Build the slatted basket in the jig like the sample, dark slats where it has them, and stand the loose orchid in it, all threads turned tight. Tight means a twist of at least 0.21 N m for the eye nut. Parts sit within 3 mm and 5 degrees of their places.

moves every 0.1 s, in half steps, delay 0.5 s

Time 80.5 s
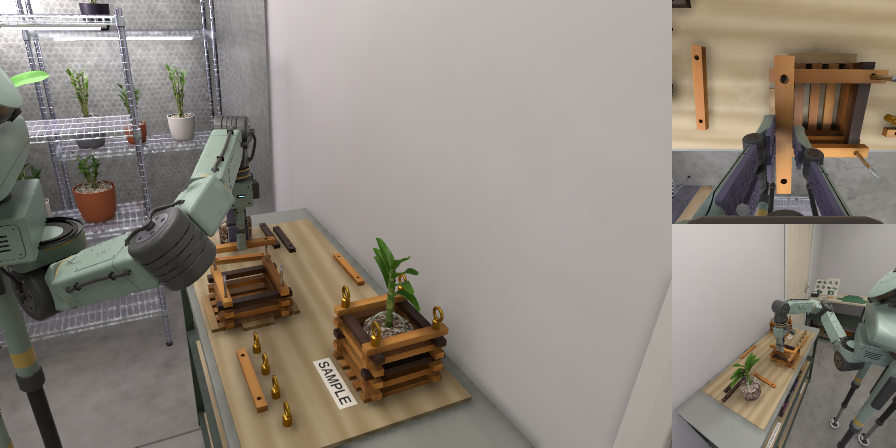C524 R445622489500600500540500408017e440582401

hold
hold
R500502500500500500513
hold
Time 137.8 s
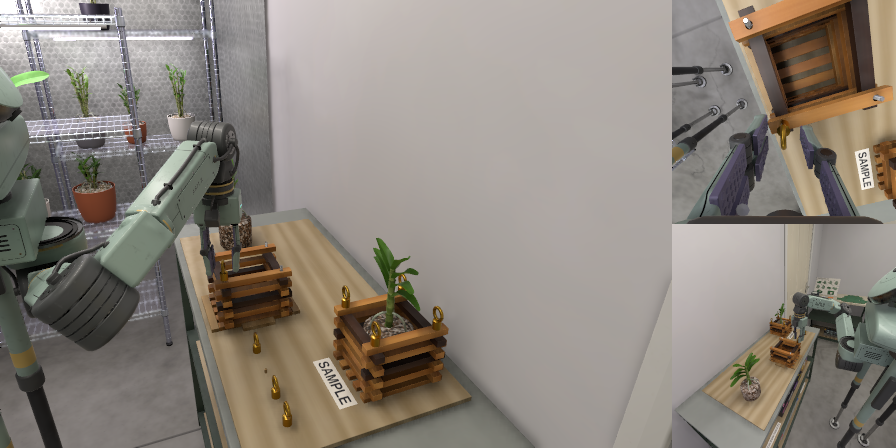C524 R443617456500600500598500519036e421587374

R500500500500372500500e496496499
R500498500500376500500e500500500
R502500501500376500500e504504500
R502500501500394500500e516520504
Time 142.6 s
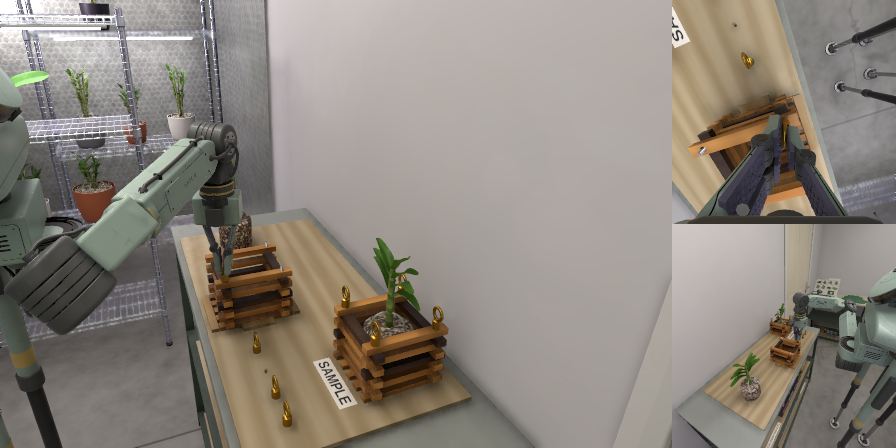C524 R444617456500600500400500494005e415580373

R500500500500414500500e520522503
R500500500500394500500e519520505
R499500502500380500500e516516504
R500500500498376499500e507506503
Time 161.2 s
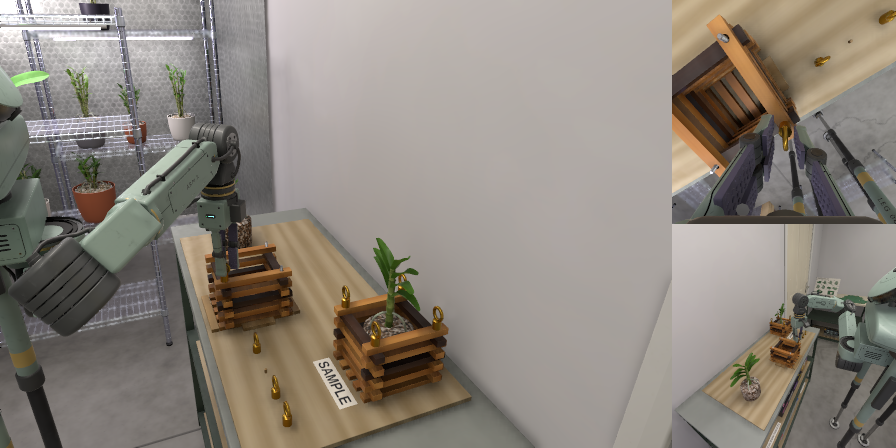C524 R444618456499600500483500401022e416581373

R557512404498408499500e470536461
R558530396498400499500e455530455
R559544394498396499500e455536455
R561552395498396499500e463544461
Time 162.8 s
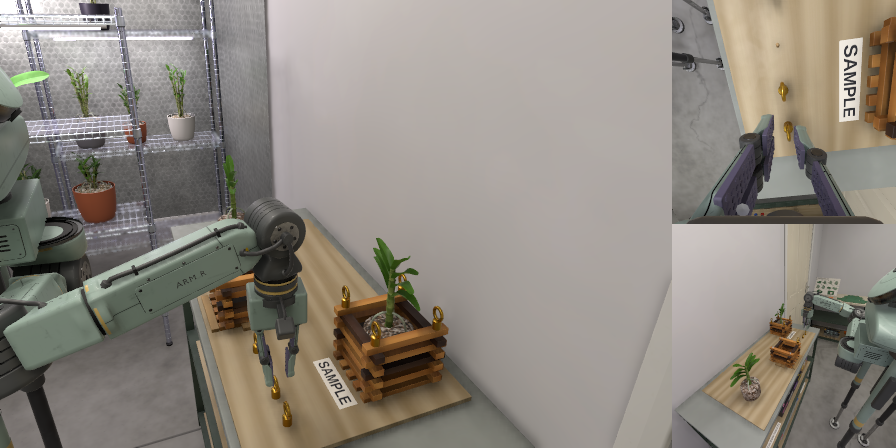C524 R478633395499600501595500531022e399595359

hold
R499512502
R499526502
R499536502
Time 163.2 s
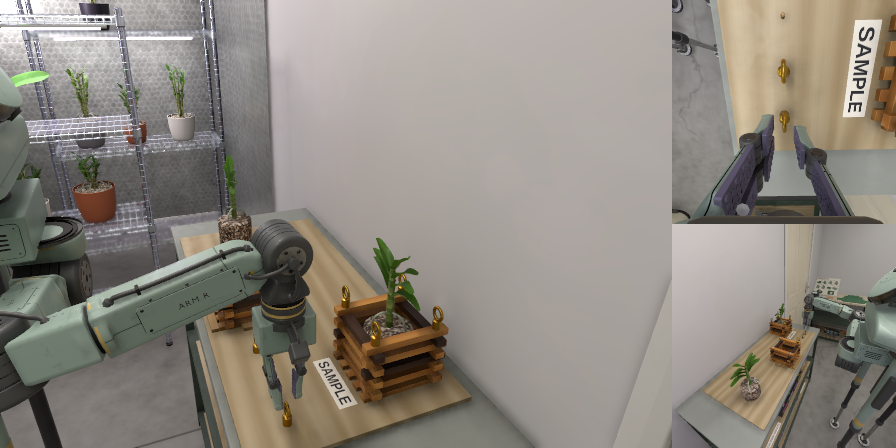C524 R481637391500600500593500538022e399598358

R499536502
R500528500e495510496
R500520500e494502498
R500508500e496500499
hold
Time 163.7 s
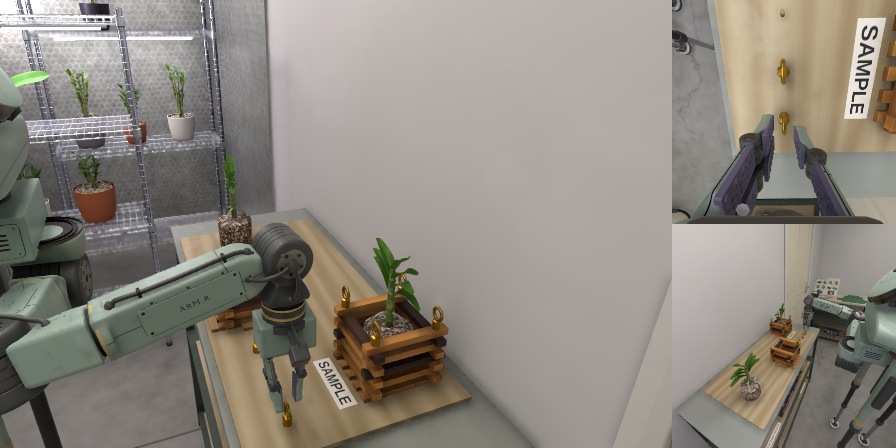C524 R481640391500600500593500538022e399599357

hold
hold
R500500500500500500478
hold
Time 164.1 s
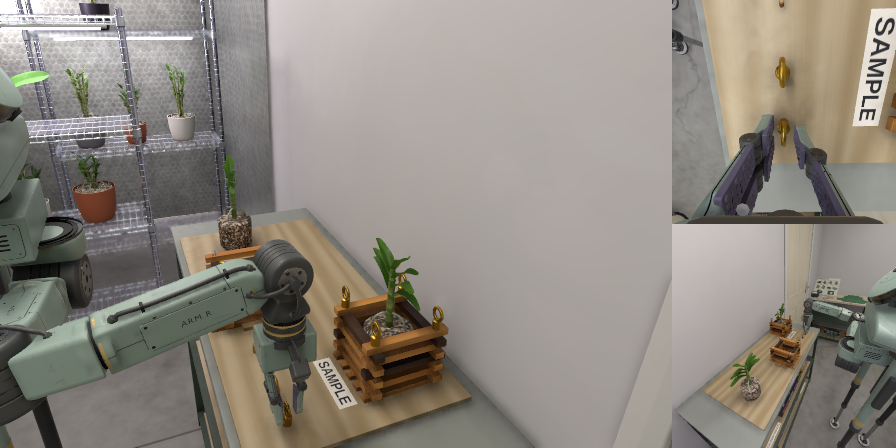C524 R481646391500600500593500538022e399602357

hold
hold
hold
hold
hold
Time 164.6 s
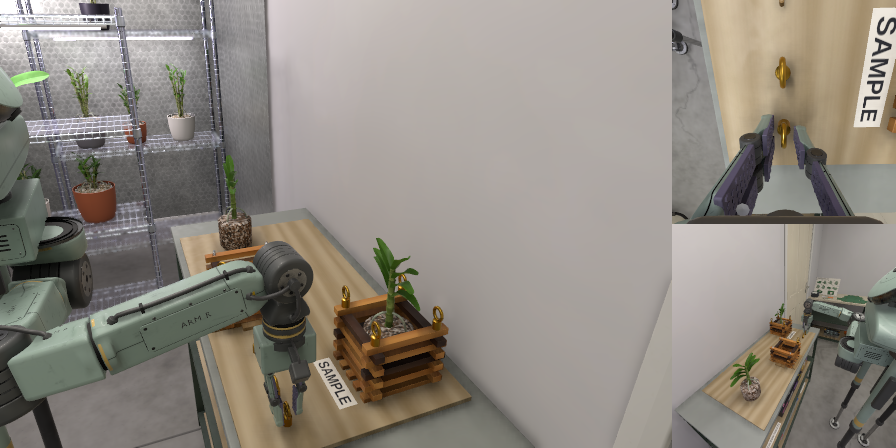C524 R481646391500600500593500538020e399602357

hold
R500498500
R499480502
R500460506500496500500
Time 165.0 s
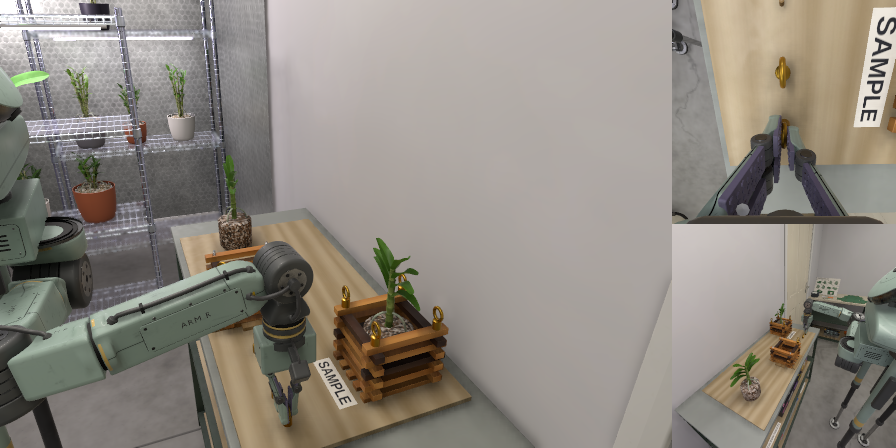C524 R481646391500600500593500538005e399602357

R497440531500476500500e505454515
R492430561500454500500e511438523
R489430588500432500500e524450526
R487436604500416500500e539472527
R487446608500410500500e549486529
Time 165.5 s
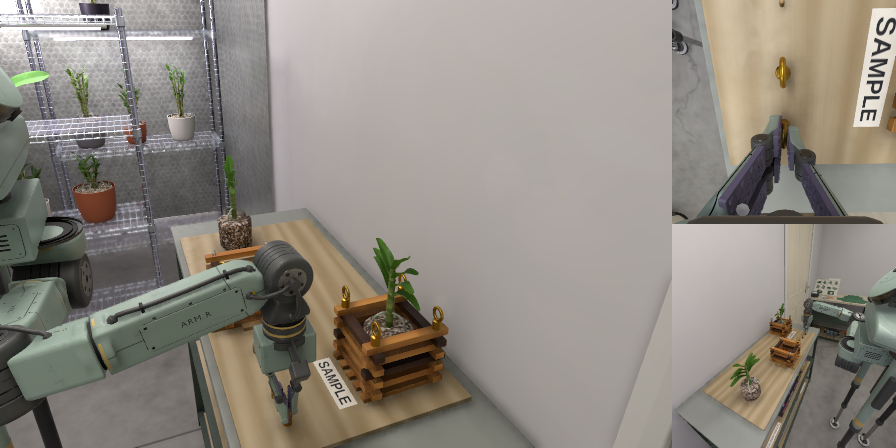C524 R481645391500600500593500538005e399602357

R486446612502406501500e558488534
R485450614501408503500e562490540
R486454612499410502500e566492546
R488458613500410500500e568492553
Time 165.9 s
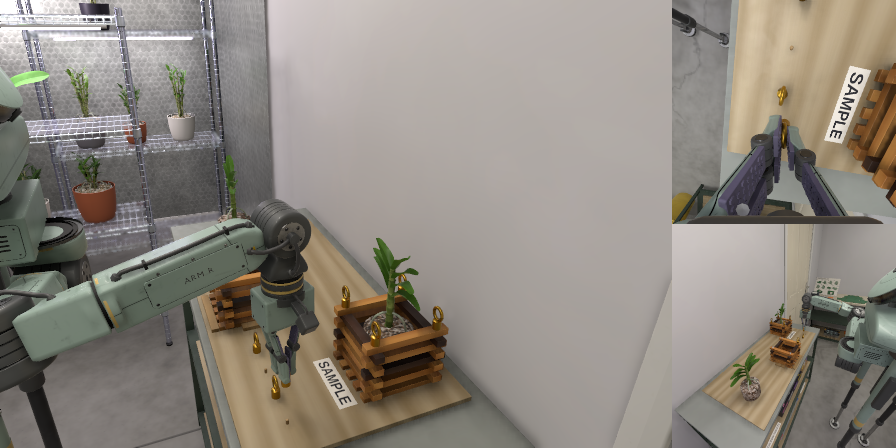C524 R479631402501600500578500563005e402592361

R486456617502408501500e569490560
R484460616502410501500e569492566
R484464616502412501500e568492575
R486472606500434500500e556488572
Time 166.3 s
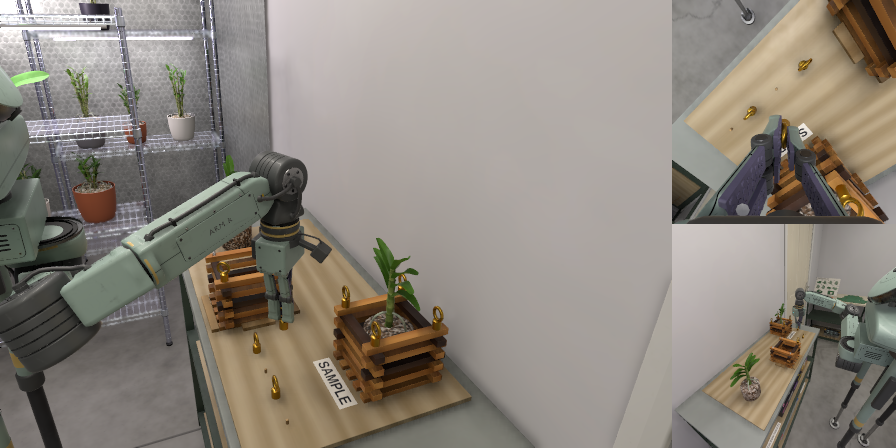C524 R476620425500600500524500597005e413589368

R489480588500462500500e541486562
R493490557500482500500e524490539
R497498526
hold
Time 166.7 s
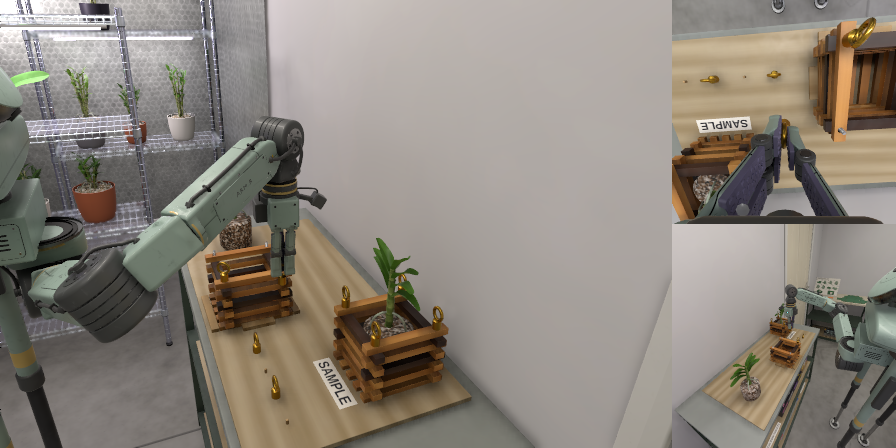C524 R473612448500600500460500592005e427587380

hold
hold
R501510498
R503520499
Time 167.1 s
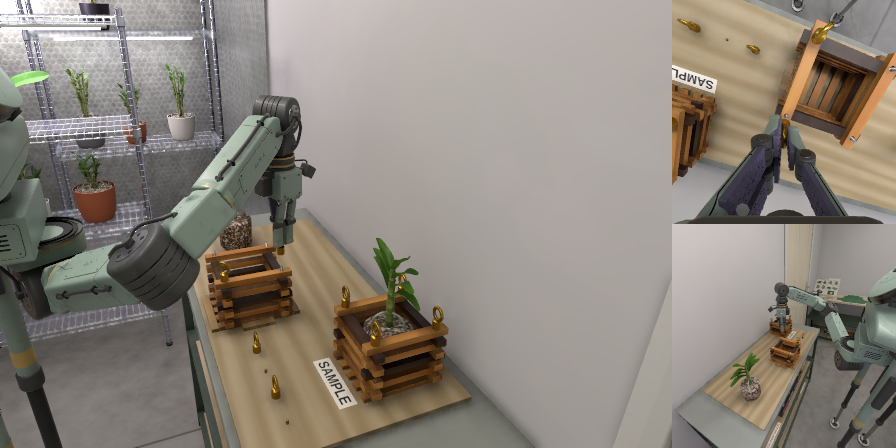C524 R471607467500600499432500573005e436584393

R503526499
R500526500503500499500
R500524500
R500520500
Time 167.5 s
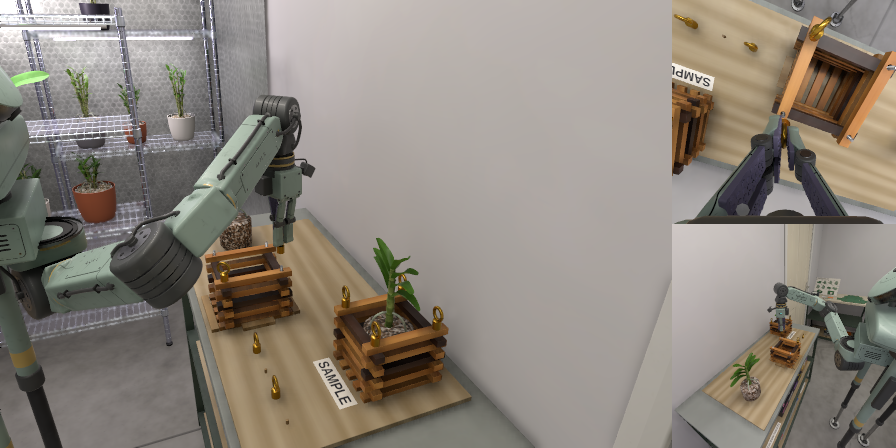C524 R471607467500600500432500573005e437584393

R500514500e497500497
R500512500
R500510500
R500512500500506500500
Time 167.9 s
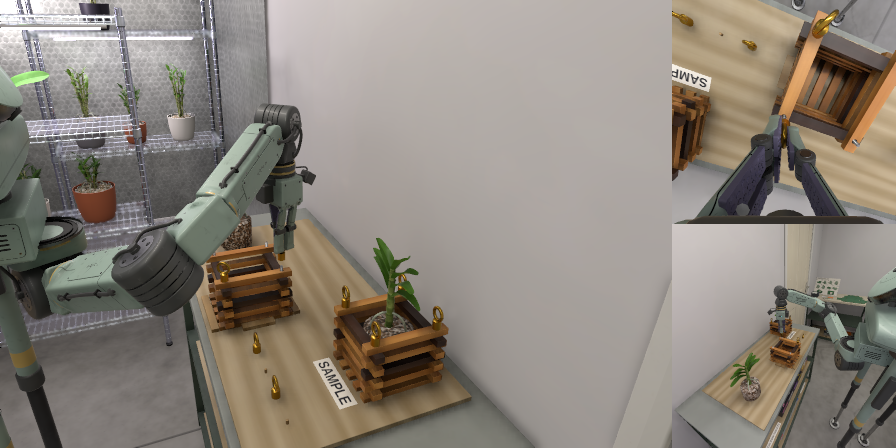C524 R471612467500600500432500573005e437587392

R500508500500532500500
R500502500500562500500e486476497
R500500500499594502500e477460498
R500500500499614502500e471450498
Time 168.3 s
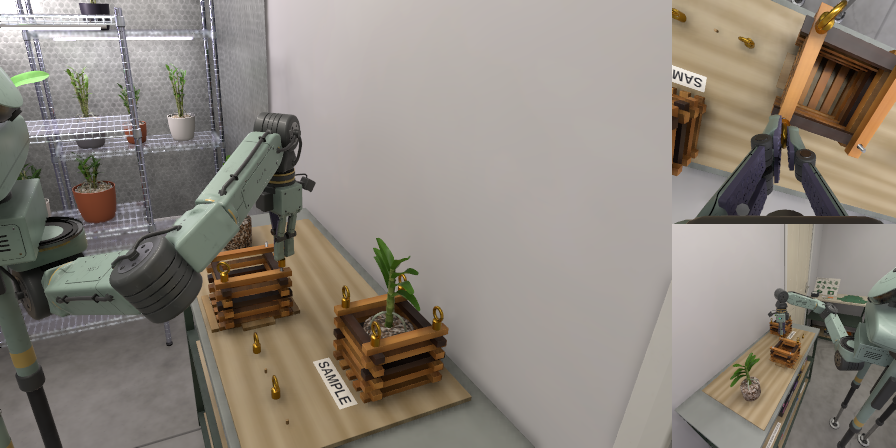C524 R471615467500600501432500573005e437588391

R500500500499624502500
R500502500500628500500e485472501
R499502502500628500500e497496501
R499502502500626500500
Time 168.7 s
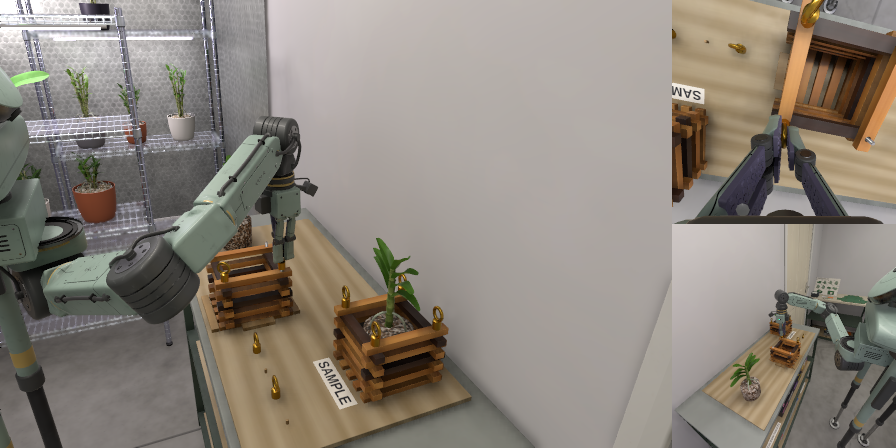C524 R471617467501600501449500586005e436587390

R499502502500624500500e498498499
R499502502500628500500e503504499
R499502502500626500500e503504499
R499502502500628500500e500502500
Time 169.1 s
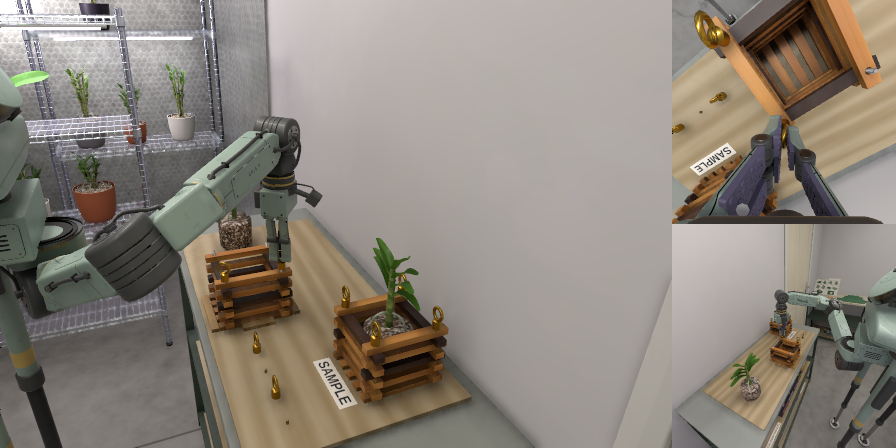C524 R471617467501600500530500595005e431579390

R499502502500626500500e504506500
R499502502500626500500e503504499
R499502502500628500500e501502498
R501502503500628500500e500500500
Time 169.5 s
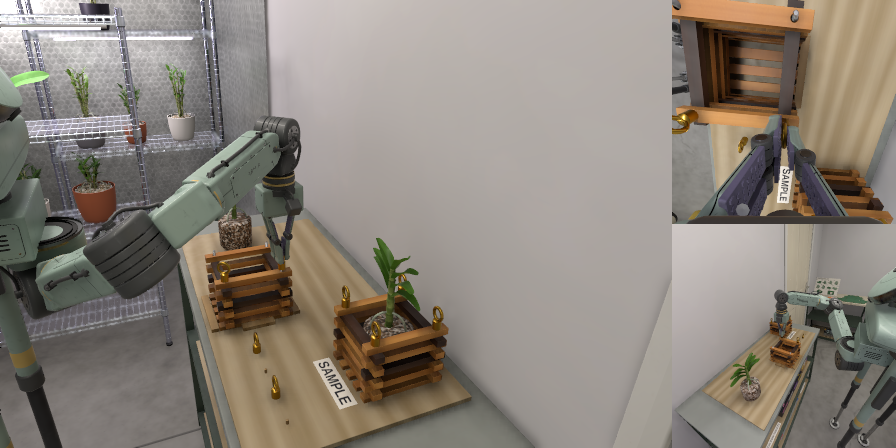C524 R471617467500600499593500537005e431578390

R501502503500626500500e499498502
R501502503500626500500e500500500
R501502503500628500500e503506499
R501502503498626499500e504504501
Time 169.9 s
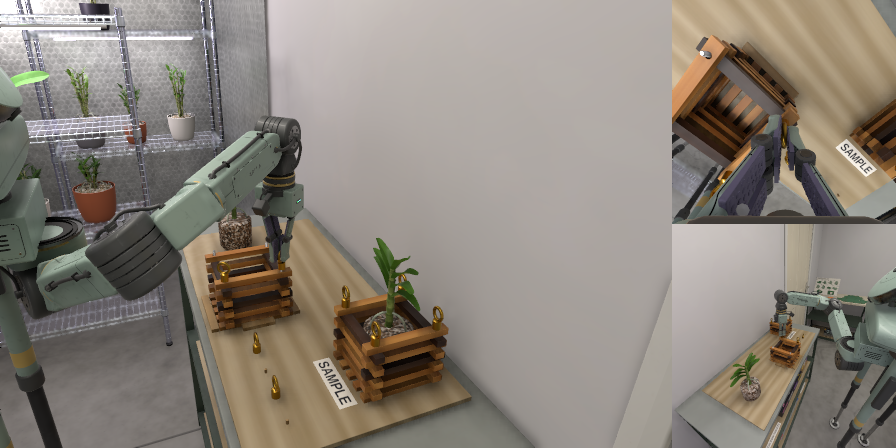C524 R471617467500600499587500451005e431579390

R501502503498628499500e500502500
R500502500500624500500e498498499
R500502500500624500500e496496499
R500502500500626500500e501502498
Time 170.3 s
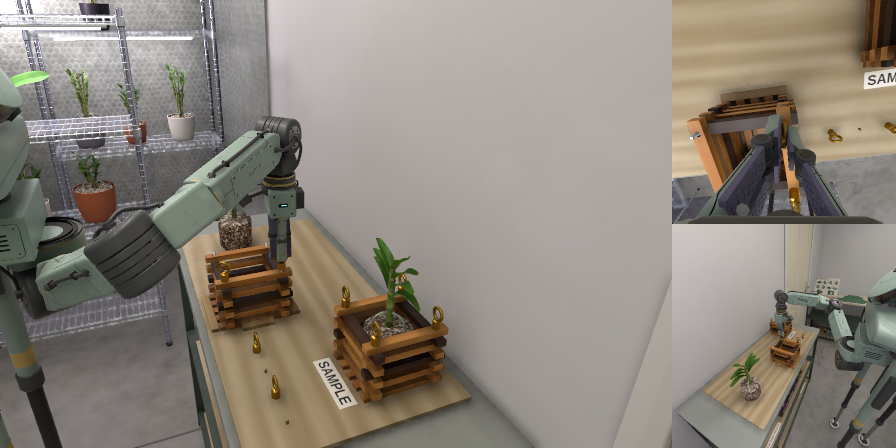C524 R471617467499600500515500401005e431578390

R500502500500616500500
R500502500500596500500
R500502500500558500500
R500502500499524502500
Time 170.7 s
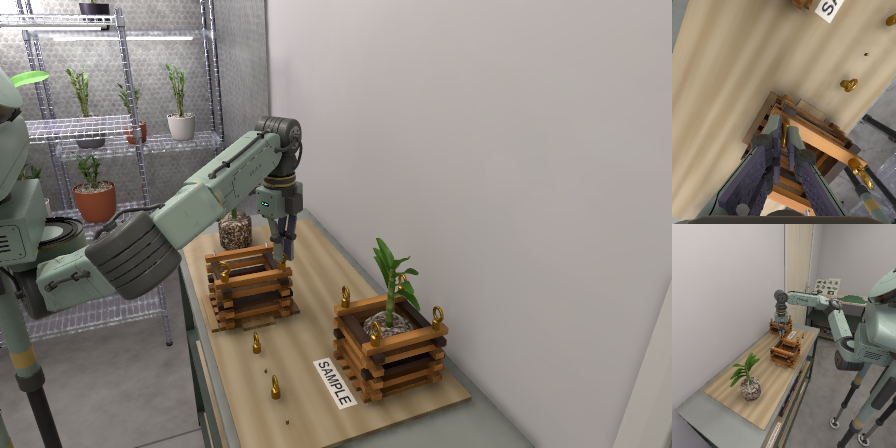C524 R471617467499600500433500425005e431578390

hold
hold
R500502500500498500530
R500502500500492500500
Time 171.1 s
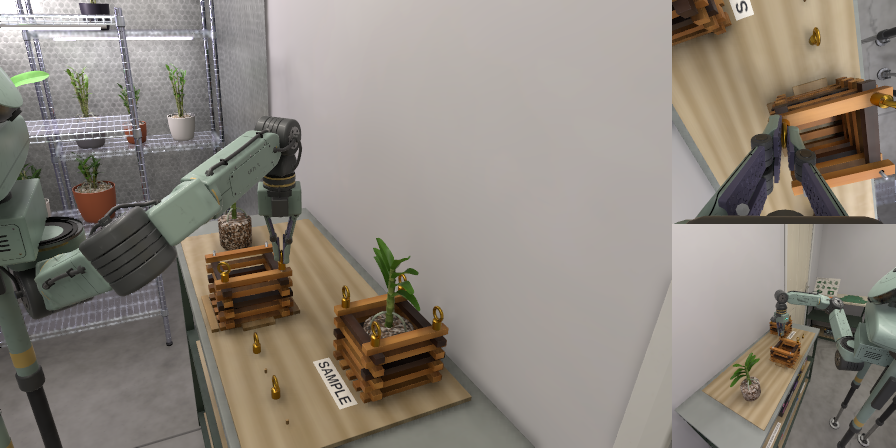C524 R471617467500600501400500496005e429576390

R500502500500480500500
R500500500500464500500
R500498500500440500500
R500500500500414500500e523532502
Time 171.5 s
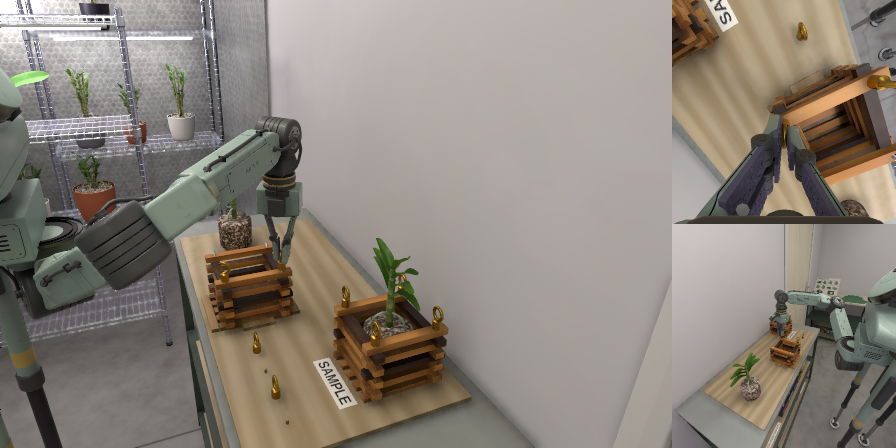C524 R471617467500600501400500507005e428575390

R501500503500392500500
R499500502498380499500
R499500502500374500500e524538505
R500502500500376500500e509514504
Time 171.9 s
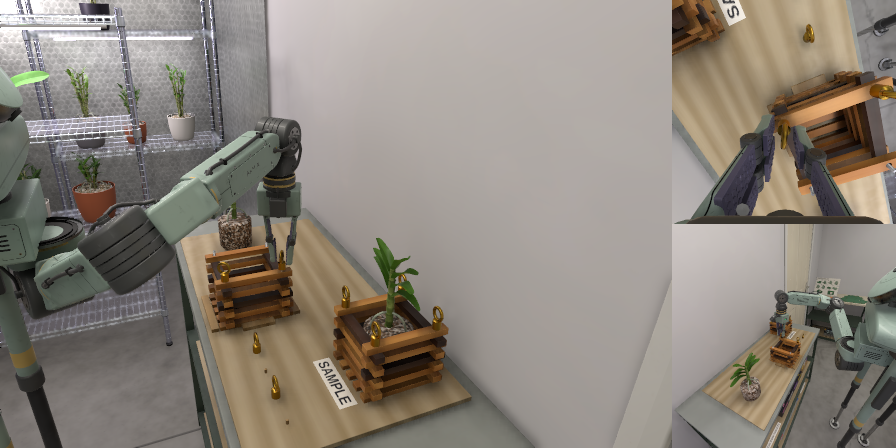C524 R471617467500600501400500493025e429577390

R501500498500374500500e497494501
R500500500498374499500e499496502
R500500500500372500500e500498500
R498500499500374500500e500500500
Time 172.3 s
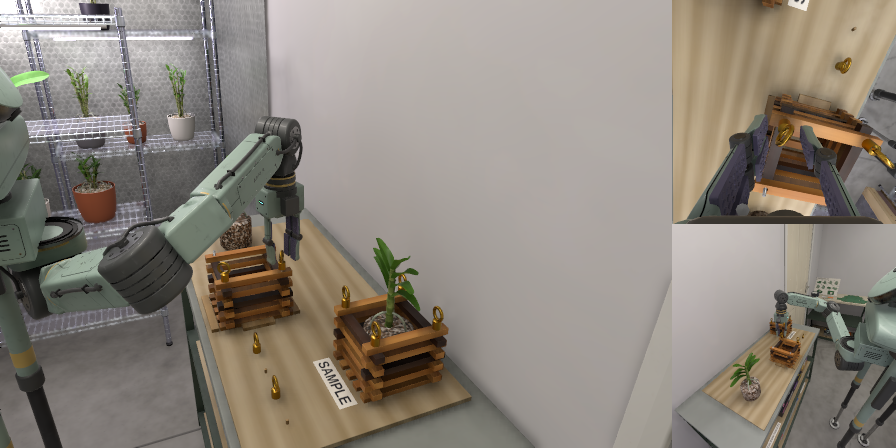C524 R471617467500600500428500430036e435585390

R498500499500376500500e501504498
R498500499500374500500e498500499
R500500500500374500500e496496499
R501500498500374500500e498498499
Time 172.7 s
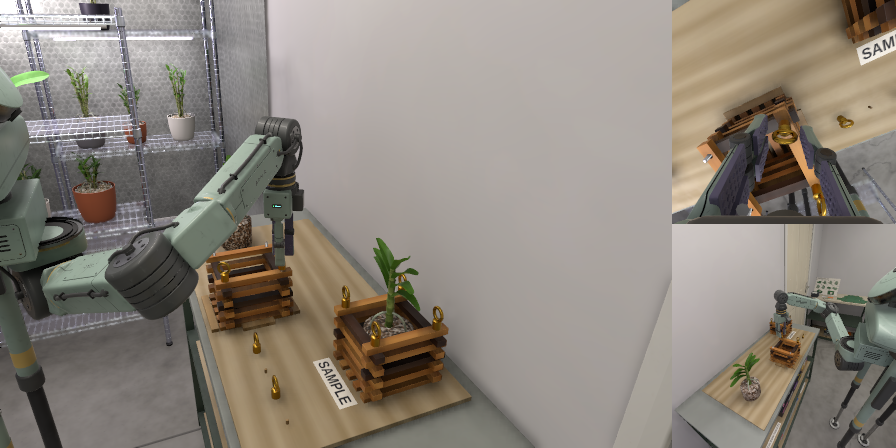C524 R471617467500600500508500400036e436587390

R500500500500374500500e500498500
R500502500500374500500e503506499
R500500500500372500500e500500500
R500500500500372500500e501504498
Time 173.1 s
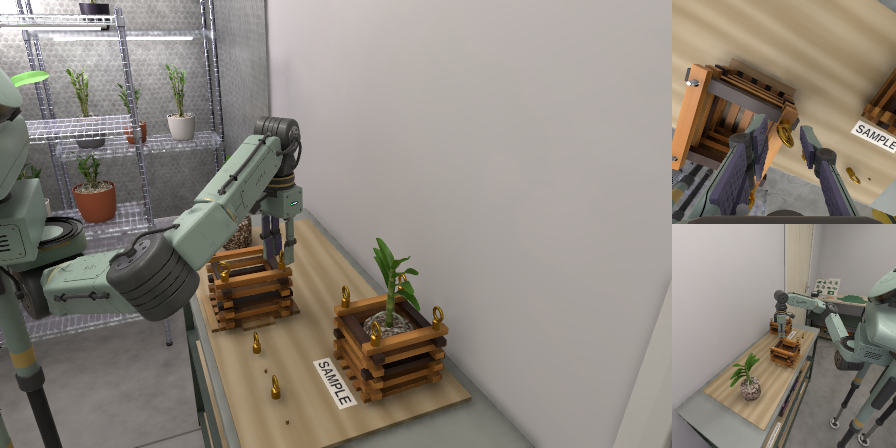C524 R471617467500600500583500444036e436587390

R502498501500374500500e500500500
R500500500500376500500e496494499
R501500498500374500500e500500500
R501500498500376500500e499500497
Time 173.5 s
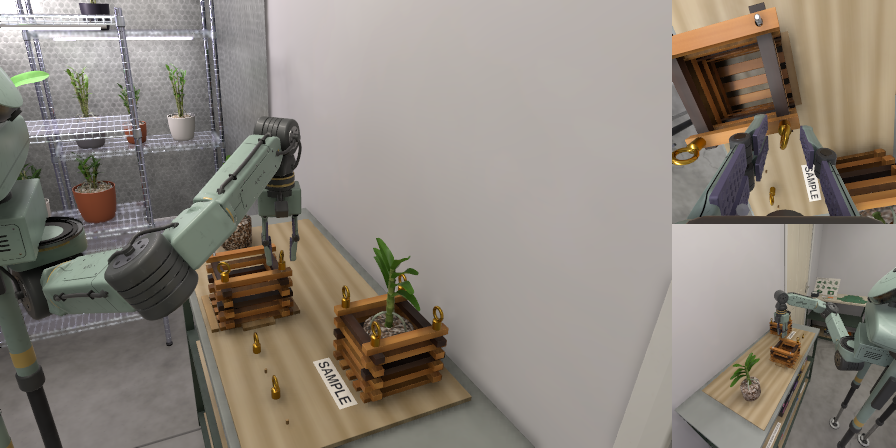C524 R471617467500600500596500528036e436587390

R502502501500374500500e500502500
R502500501500376500500e500500500
R500500500500390500500e508514501
R500500500500416500500
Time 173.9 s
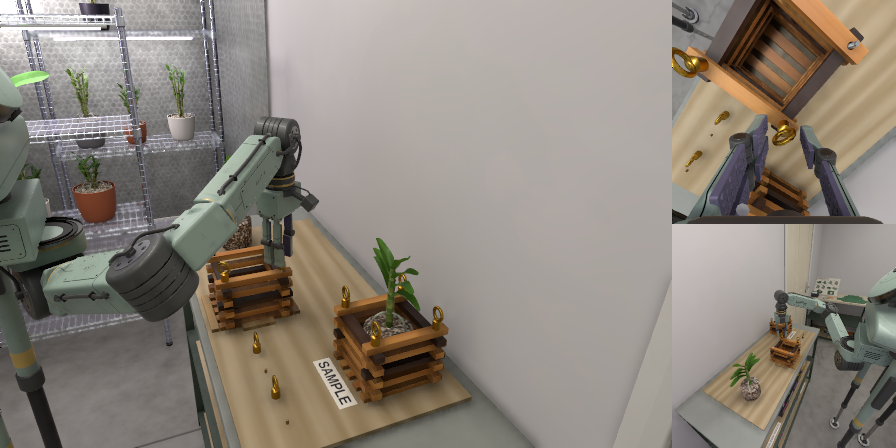C524 R471617467500600500538500593036e436587390

R499500502500450500500
R500500500
hold
R500500500500500500500
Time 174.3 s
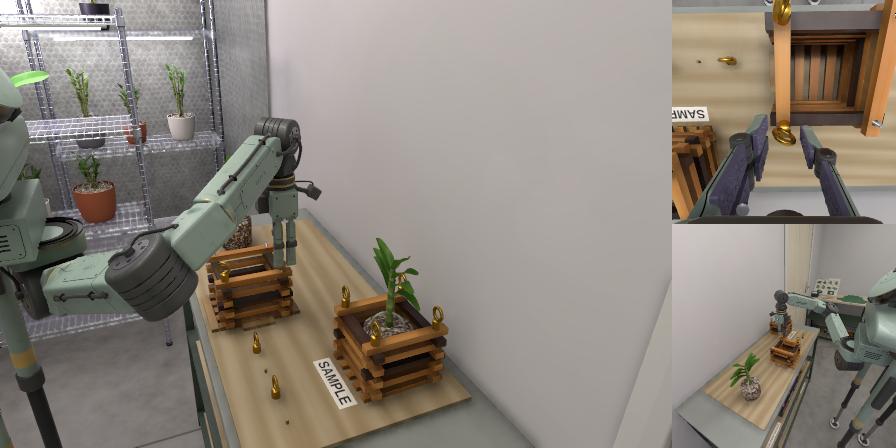C524 R471617467500600500452500588036e436587390

hold
R500500500500500500464
R500500500500504500500
R500500500500510500500
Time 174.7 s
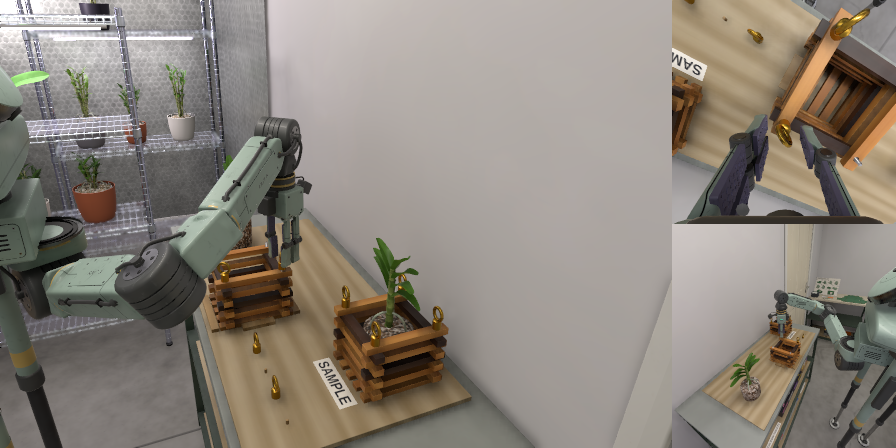C524 R471617467500600500422500562036e438591391

R500500500500522500500e493488497
R500500500500536500500
R500500500500556500500e486476497
R500500500500578500500e479466494
R500500500500600500500
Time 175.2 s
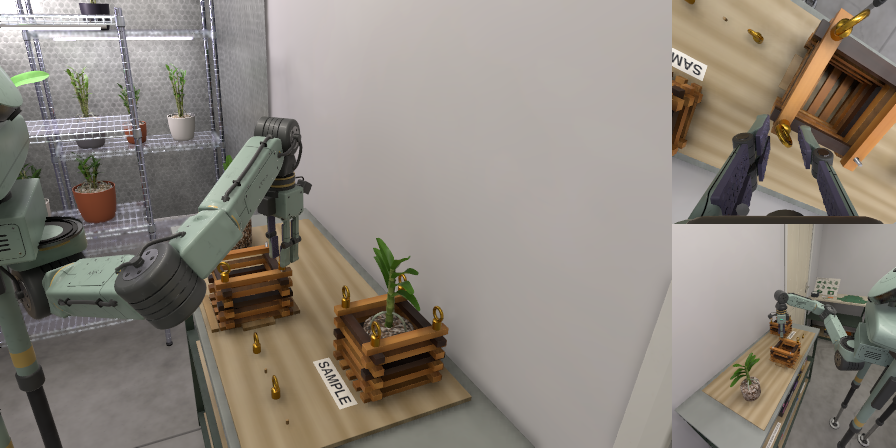C524 R471617467500600500422500563028e438591391

R500500500500614500500e471452498
R500500500500624500500
R500500500500628500500e483474500
R500500500500626500500e500500500
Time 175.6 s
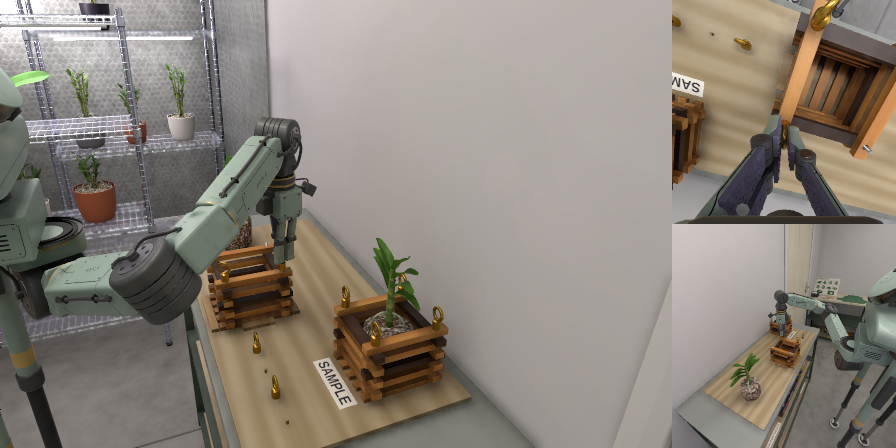C524 R471617467500600500440500580006e436588390

R497500501500624500500e506508500
R499500502500624500500e502502501
R499500502500626500500e502502501
R499500502500626500500e499498502
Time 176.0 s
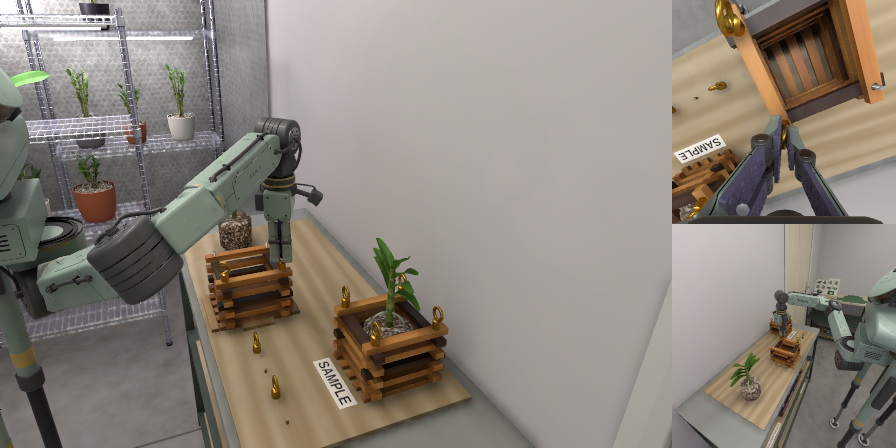C524 R471617467500600500513500599005e431579389

R499500502500626500500e497496501
R499500502500624500500e502502501
R499500502500628500500e506506502
R499500502500626500500e499496502
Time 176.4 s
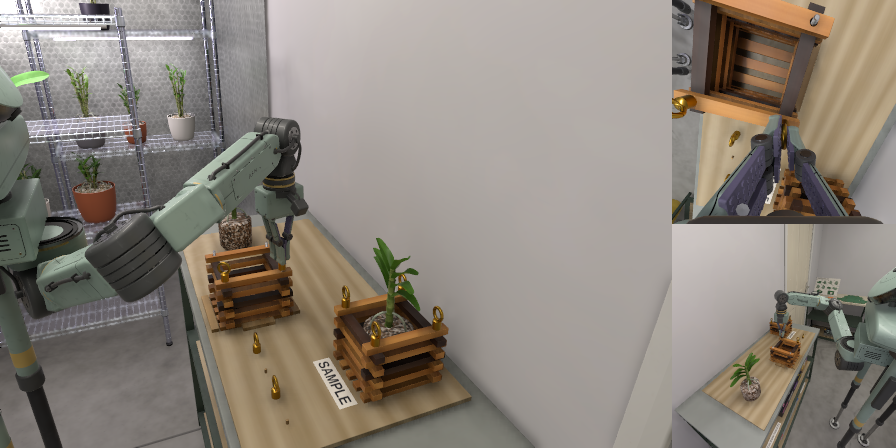C524 R471617467500600500585500553005e431579390

R499500502500624500500e499498502
R499500502500626500500e502500501
R499500502500626500500e502500501
R499500502500626500500e503504499
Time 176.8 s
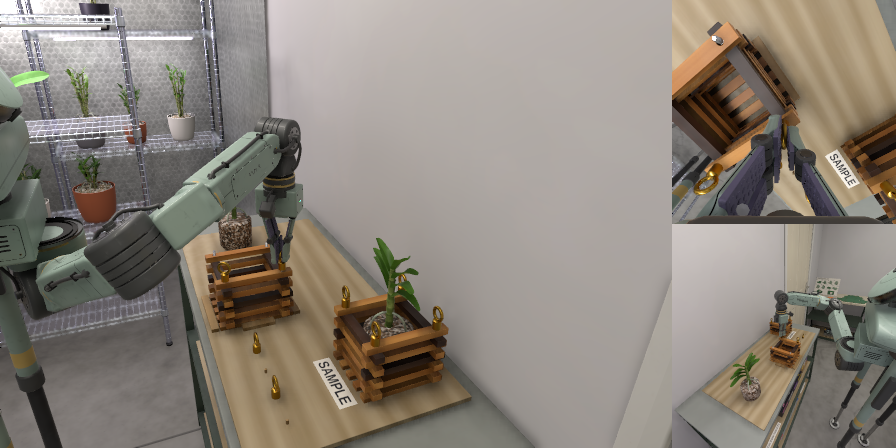C524 R471617467500600500595500468005e431579390

R502500501500624500500e497498501
R502500501500626500500e497496501
R502500501500624500500e503504499
R502500501500624500500e504506500
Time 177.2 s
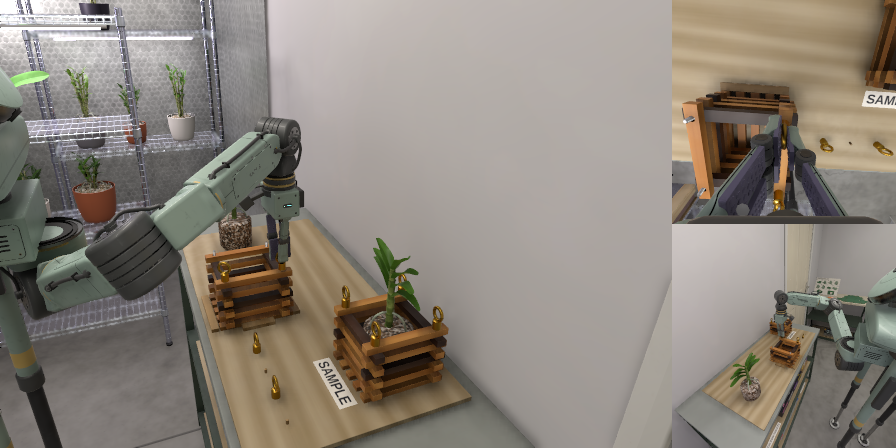C524 R471617467500600500535500406005e431579390

R502500501500624500500e498498499
R500500500500612500500
R500500500500598500500
R502500501500558500500
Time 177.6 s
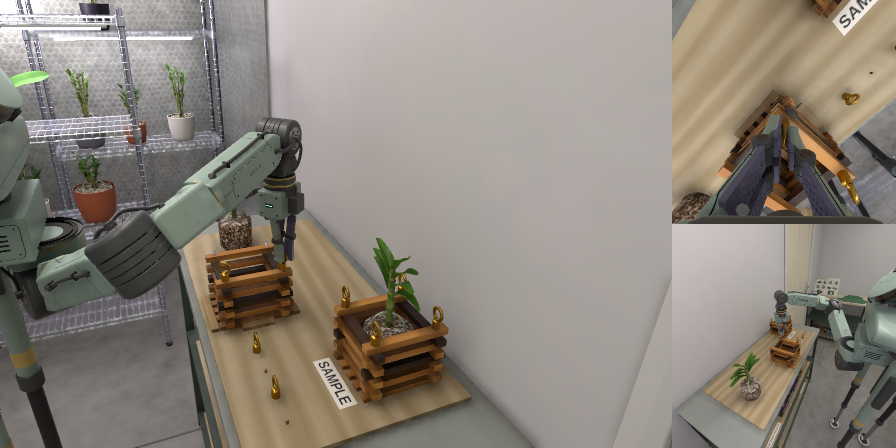C524 R471617467500600500449500414005e431578390

hold
hold
R500500500500500500500
hold
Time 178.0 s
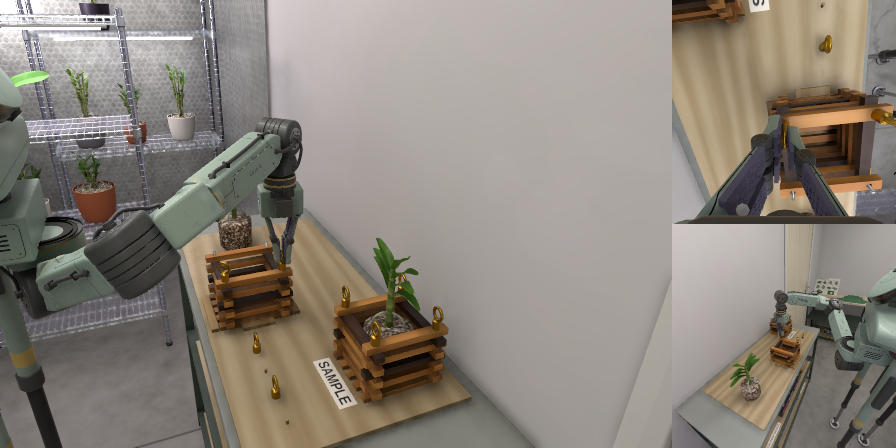C524 R471618467499600500402500481005e430577390

hold
R502500501500498500530
R502500501500494500500
R500500500500480500500
R500500500500464500500
